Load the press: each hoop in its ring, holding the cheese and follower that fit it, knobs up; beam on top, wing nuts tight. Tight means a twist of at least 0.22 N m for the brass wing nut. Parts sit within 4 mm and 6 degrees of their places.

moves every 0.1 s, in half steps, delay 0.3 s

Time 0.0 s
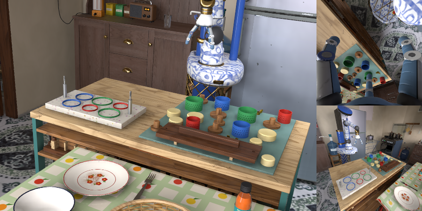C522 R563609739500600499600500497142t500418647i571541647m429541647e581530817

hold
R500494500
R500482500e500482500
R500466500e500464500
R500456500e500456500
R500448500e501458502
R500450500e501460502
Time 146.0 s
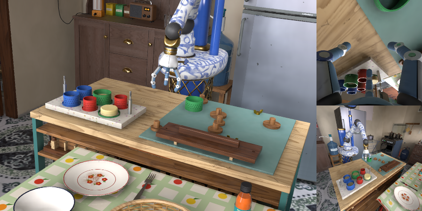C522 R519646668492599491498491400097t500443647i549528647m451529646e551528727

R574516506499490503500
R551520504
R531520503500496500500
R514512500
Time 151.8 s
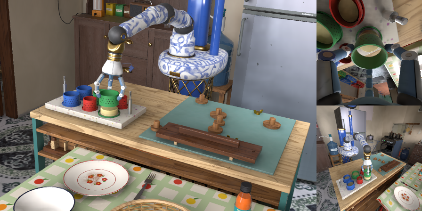C522 R456647630489599488512489401078t500453647i541524647m461523646e509570703

hold
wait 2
R501508497503502498500
R501518497507502496500
R499528498
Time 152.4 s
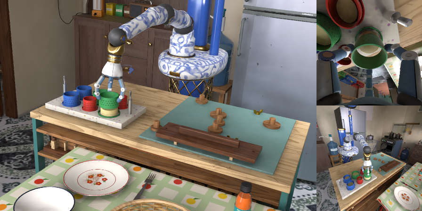C522 R456648630489599488512489401078t500453647i541524647m461523646e509570702

R500530500
R501530502
R500530500
R500524500
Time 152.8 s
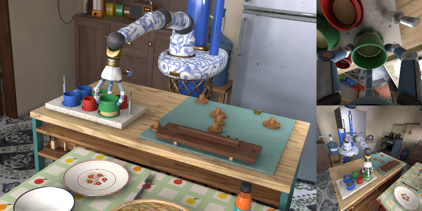C522 R456653629490599491511492401078t500453647i541524647m461523646e507576702

R500520500
R500520500
R500518500
hold
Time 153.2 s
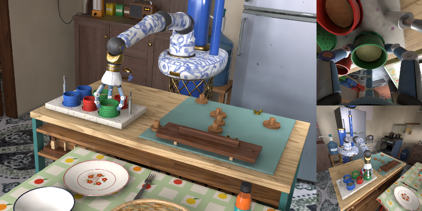C522 R456657630490599490511492401078t500452647i541524646m461523646e507579701

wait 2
R500506500t500509498i488493498m512494498
R500500500t500501500i500500501m500500501
R500500500500500500500t500499500i501500500m499500500
Rt500499500i501501500m499501500
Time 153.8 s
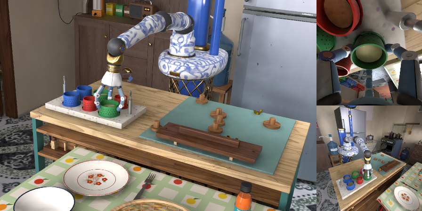C522 R456658630490599490511491401078t500452647i541524646m461522646e507579701

Rt500498500i501501500m499501500
R500496500t500498500i502501500m498501500
R500480500t500492500i506504500m492505500
R500464500t500494500
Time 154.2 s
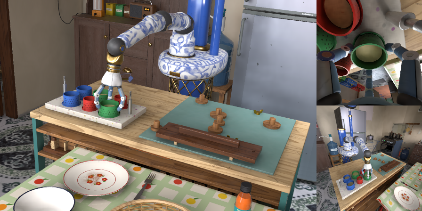C522 R456658630490599490511491401082t500450646i543525647m459523646e507578701

R500460500t500496500i504503500
R500464500
R500478500
R500492500
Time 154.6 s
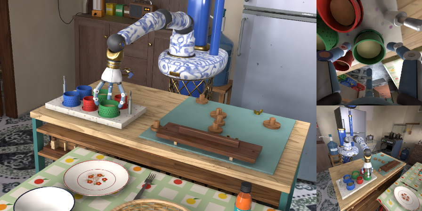C522 R456653629490599490511491401095t500443647i548528647m453527646e507576702

hold
hold
R501478502t500504500i498499500m503498500
R501454502t500510500i493496500m508495500
R501428502497502499500t500513500i490494500m511494500
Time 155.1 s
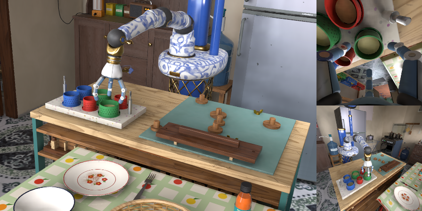C522 R456649629490599490511491401097t500443647i549528647m451528646e507574702

R509414499496502498500i490494500m511494500
R542422494495502496500t500511500i490494500m511494500
R579442488495502496500t500511500i490494500m510494500
R605478485496502498500t500512500i489494500m510494500e580444501
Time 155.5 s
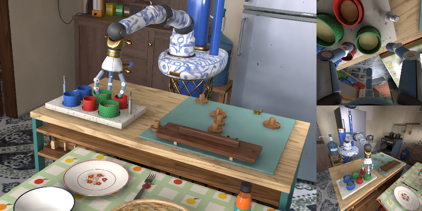C522 R456640629490599489510491401083t500452647i544525647m457525646e507569703

R616512482496502498500t500511500i489494500m510494500e585460498
R618530481495502496500t500503499i496497499m504498499e578470501
R617534484495502496500t500509497i489494496m511494497e572478502
R617534484495502496500t500502500i497498500m502499500
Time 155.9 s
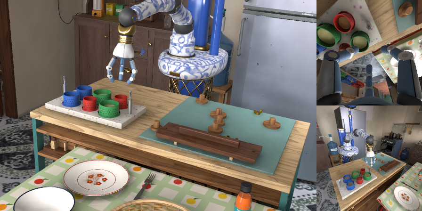C522 R472628627492599486509486401056t500465647i532519647m469518646e519557705

R619532483495502496500t500505499i493496498m505497499
R617534484495502496500t500498502i502501502m498501502
R617534484495502496500t500503499i496498499m504497499
R618534481493502497500t500498501i503502501m498501501
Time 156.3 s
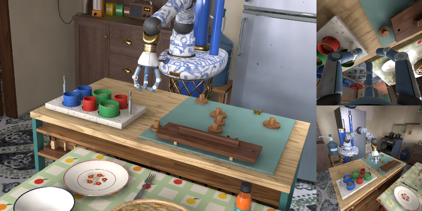C522 R498635623494598482507482402036t500474645i522513645m478513645e535551705

R618534481493502497500i502501501m498501501e563516501
R617534484495502496500e562522499
R616532482495502496500
R611532483495502496500
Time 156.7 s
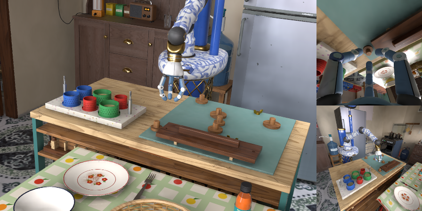C522 R524642619496597478505478403034t500474646i521512645m479512645e548552706

R603530484495502496500
R589526486495500496500
R573520490496500498500
R552514491496500498500
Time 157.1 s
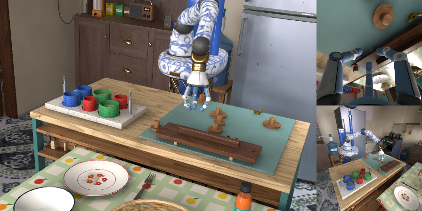C522 R550650615498597474502475403039t500472646i524514647m476514647e561557706

R535510495
R519504497
R509502499
hold
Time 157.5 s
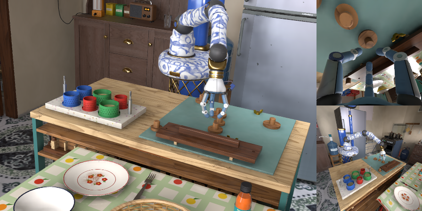C522 R567655613500596472501472404039t500472646i524514647m476514647e568563706

R500500500
hold
hold
R501518502
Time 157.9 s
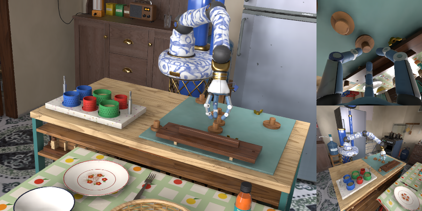C522 R570656613500596471501471404039t500472646i524514647m476514647e569564706

R499536503498502501500
R499538503
R499528503
R499516503
hold
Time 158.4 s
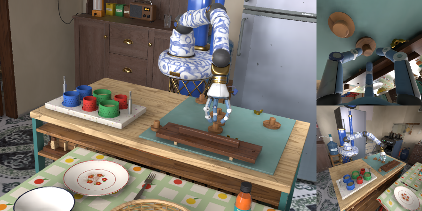C522 R570661613500596471501471404039t500472646i524514647m476514647e569566705

hold
hold
hold
Rt500502500i498499500m503499500
Rt500505500i496498500m505498500
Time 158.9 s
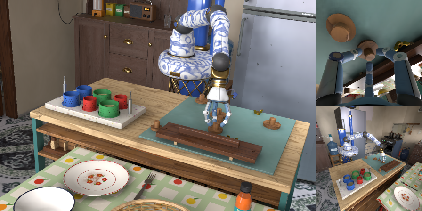C522 R570664613500596471501471404039t500472646i524514647m476514647e570568704

hold
Rt500505500i496497500m504497500
Rt500505500i496497500m504497500
Ri496497500m504497500
Rt500505500i495498500m505497500
Rt500499500i499500500m505497500
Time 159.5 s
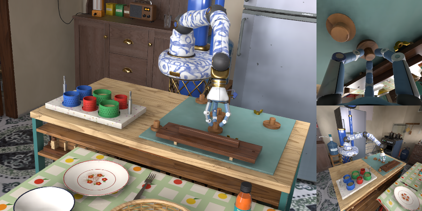C522 R570664613500596471501471404029t500478646i520511647m481511647e570568704

Rt500503499i496498498m504498498
Rt500506497i491495495m508495495
R500496500t500508497i490494495m508495495
R500476500
R500452500m508496496
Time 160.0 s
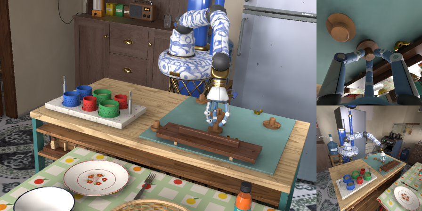C522 R570664613500596471501471404023t500480647i518510647m484509647e570568705

R500424500500506500500e506466516
R496404501502512499500e505460521
R471398507502514499500e493450522
R440404514502514499500t500508496i489494495m510495495e481444522
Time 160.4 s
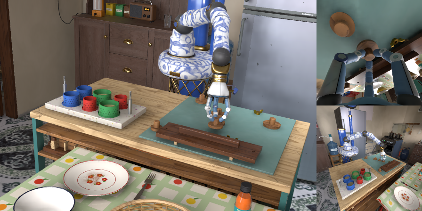C522 R570656613499596471500471404022t500481646i517510646m484508646e569565706

R409432523502516499500t500509496i488493494m511495494
R386464528503516501500m512494494
R376484530503516501500i488492494
R374490532503514501500i489493495m510495496
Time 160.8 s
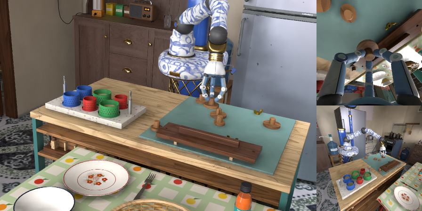C522 R561635615498596471490471405022t500481646i517510646m484509646e568554710

R374492532503514501500t500507497i490494495m509496496
R375492529500516500500m508496496
R375492529500516500500t500506497i491495496m507496496e456488499
R374490532501516502500
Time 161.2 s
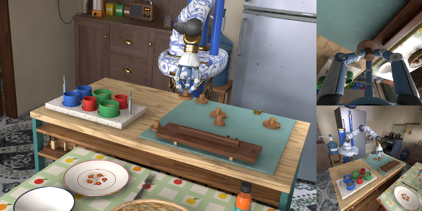C522 R533631622494596473479473406021t500481646i517509646m485509646e558545713

R376492530501516502500
R374492532501516502500
R376490530500514500500
R376490530500514500500
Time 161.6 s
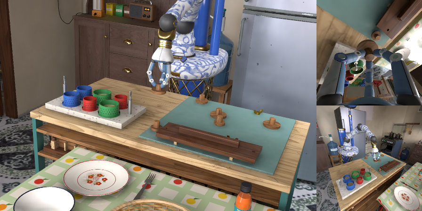C522 R505630628491596474468473409022t500481646i517509646m484509646e547541712

R374492532501516502500e441518491
R373492530499516503500e441522491
R378492529498516501500e433524494
R374492532500516500500e427530496
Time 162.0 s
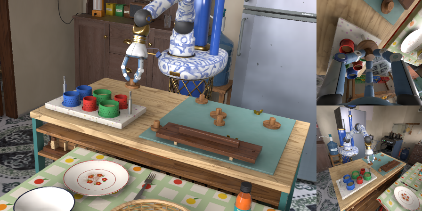C522 R477628635488596476457473414022t500481646i517509646m484509646e533542712

R373490530498516501500
R375492529498516501500
R376494530499514503500
R378500529499514503500t500508497i490493495m510496496
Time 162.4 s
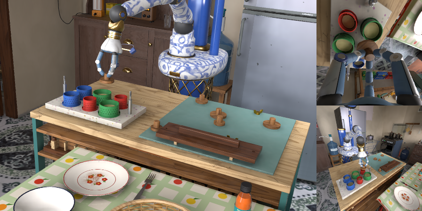C522 R449626642485596478447473419022t500481646i517509646m484509646e518548710

R390524526497514502500i489493495
R406550522497514502500t500509496i488492494m511495495
R444566514498512501500
R478572503498510501500
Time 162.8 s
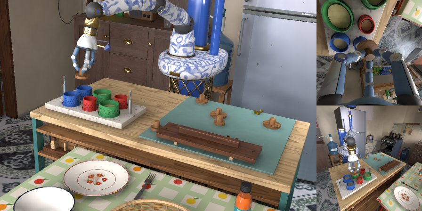C522 R422626648482596479439473426022t500481646i517509646m485509646e498559712

R496558498t500509496
R499542498499502503500
R500522500498502501500
R502508499
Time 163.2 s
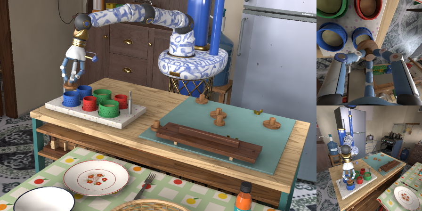C522 R411641651480596480433472432021t500481646i517509646m485509646e487573714

hold
hold
hold
hold
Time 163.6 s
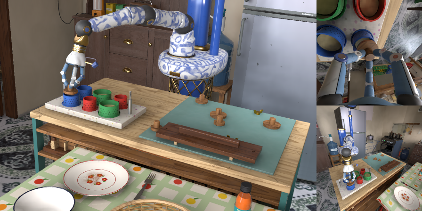C522 R411645651480596480432471433021t500481646i517509646m485509646e487575713

hold
R499514506502500496500
R498528508503500493500
R499532506502500492500
R498528501502500492500
R497524499i487494494m509496496
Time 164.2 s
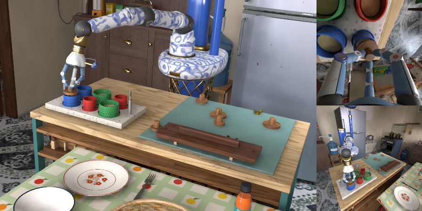C522 R411647651481596481432473432021t500481646i517509646m485509646e486576714

hold
hold
Rm509494496
Rt500507497i491495496m507495497
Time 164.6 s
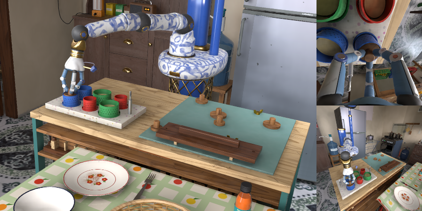C522 R411652652486597481430477432021t500481646i517508646m486509646e482584716

Rt500502499i497498499m502498499
Rt500499500i501500500m500500499
Rt500498500i501500500m499501500
Rt500498500i501500499m499501499
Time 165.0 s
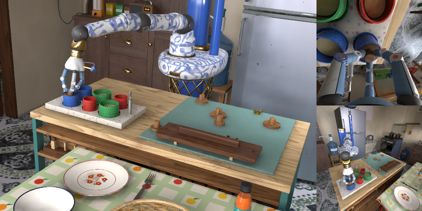C522 R411652652486597481431477432021t500482646i517509646m485509646e482584716

Rt500497500i502501500m498501500
Rt500494500i505503500m494503500
hold
Rt500495501m495503501
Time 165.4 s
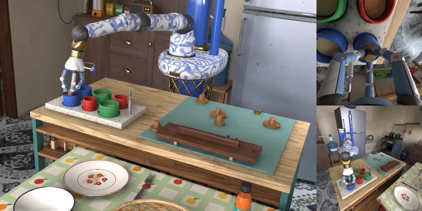C522 R411652652486597481430477432025t500479646i519510646m483510646e482584716

Rt500495502i502502500
R501496502t500494502
R503478501t500494502m499500500
R508458502m499500500
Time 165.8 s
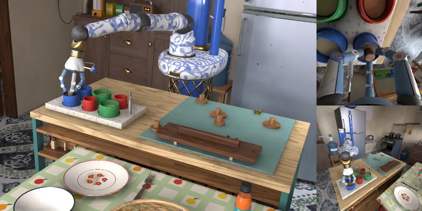C522 R411652652485597481431477432035t500476645i523513647m478513646e482584716

R532444508502498499500t500498500
R560444517504496499500t500502499e578396472
R592464525506494498500
R613488532506494498500
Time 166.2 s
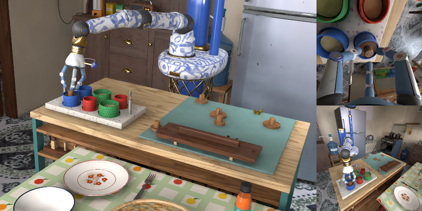C522 R412646652486597481431477432041t500470647i524514647m477514647e483580716

R623504536507494496500
R624510534507494496500
R623514533508492497500
R624514534508492497500
